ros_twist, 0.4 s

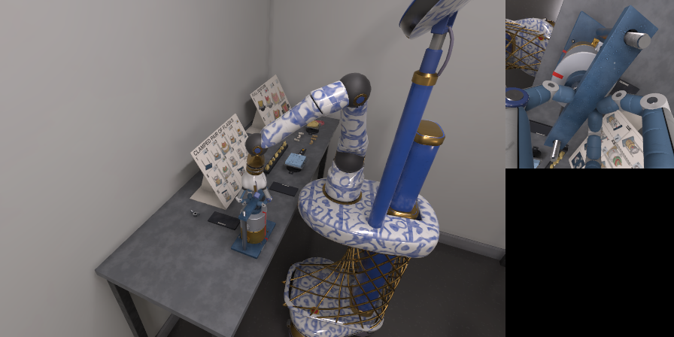R 387 222 180, 7 0 -100, 98 -16 7, 24, tips 0 -28 132, 9 13 129, -9 13 128. Base. Camera 177 995 902, 21 -79 -58, -97 -26 0

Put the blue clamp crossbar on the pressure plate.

twist: {linear: {x: 0.000, y: 0.000, z: -0.010}, angular: {x: 0.00, y: 0.00, z: 0.00}}
gripper: {position: 0.009}
thumb: {thumb_x: 0.000, thumb_y: 0.000, thumb_z: 0.000}
index: {index_x: 0.000, index_y: 0.000, index_z: 0.000}
middle: {middle_x: 0.000, middle_y: 0.000, middle_z: 0.000}
cmd_vel: {linear: {x: 0.000, y: 0.000}, angular: {z: 0.000}}
